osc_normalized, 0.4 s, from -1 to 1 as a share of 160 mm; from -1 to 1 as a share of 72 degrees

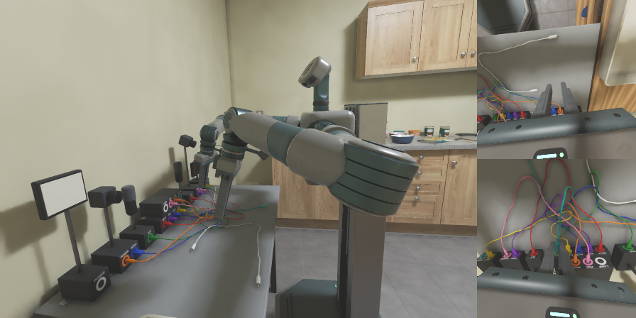R 606 6 958, 25 -9 -96, 31 95 -1, 10. L 403 440 1023, 27 0 -96, 0 100 0, 23. Base. Camera 236 1039 1301, 17 -96 -20, -99 -16 -6

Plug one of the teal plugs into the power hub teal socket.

[0.310, 0.009, -0.244, 0.003, -0.001, 0.093, 1.00, 0.000, 0.000, 0.000, 0.000, 0.000, 0.000, 0.63, 0.000, 0.000, 0.000]
